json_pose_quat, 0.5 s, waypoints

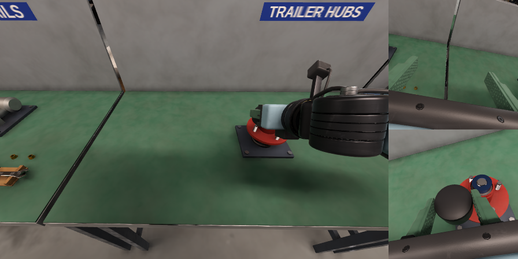R 522 -185 174, 81 3 -58, 2 -100 -2, 57. L 329 444 390, 92 -9 -38, -9 -100 2, 110. Base. Camera 207 1 427, 70 1 -71, 2 -100 0
{"right": {"position": [0.522, -0.185, 0.174], "rotation": [0.012, -0.889, -0.007, -0.458], "gripper": 0.057}, "left": {"position": [0.329, 0.444, 0.390], "rotation": [0.033, 0.829, -0.031, 0.557], "gripper": 0.110}, "base": [0.000, 0.000, 0.000]}

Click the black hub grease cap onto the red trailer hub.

{"right": {"position": [0.544, -0.210, 0.174], "rotation": [0.005, -0.889, -0.005, -0.458], "gripper": 0.047}, "left": {"position": [0.330, 0.445, 0.389], "rotation": [0.034, 0.830, -0.030, 0.556]}}
